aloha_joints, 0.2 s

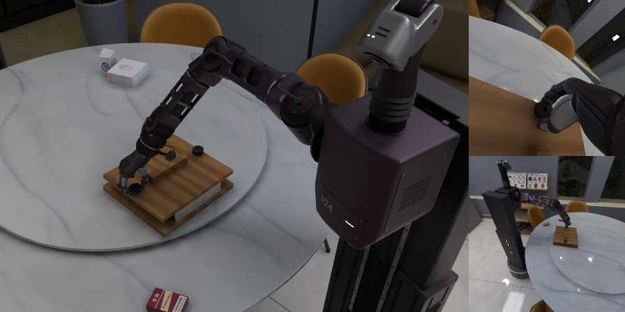R joints 54 93 -109 78 10 12 82, 309 -564 89, 0 0 -100, 100 -7 0, 28, tips 12 19 104, 20 59 105, 5 59 105, -8 34 55, -18 33 49. Torso joints 759. Base. Camera 625 413 1020, -43 -65 -63, -84 54 2
[0.934, 1.620, -1.900, 1.357, 0.177, 0.216, 1.436, 0.35, 0.012, 0.019, 0.104, 0.020, 0.059, 0.105, 0.005, 0.059, 0.105, -0.008, 0.034, 0.055, -0.018, 0.033, 0.049, 0.759, 0.000, 0.000, 0.000]

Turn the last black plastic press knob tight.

[0.934, 1.629, -1.893, 1.400, 0.209, 0.135, 1.464, 0.14, 0.017, 0.056, 0.087, 0.018, 0.040, 0.098, 0.004, 0.043, 0.098, -0.008, 0.034, 0.053, -0.017, 0.033, 0.048, 0.759, 0.000, 0.000, 0.000]
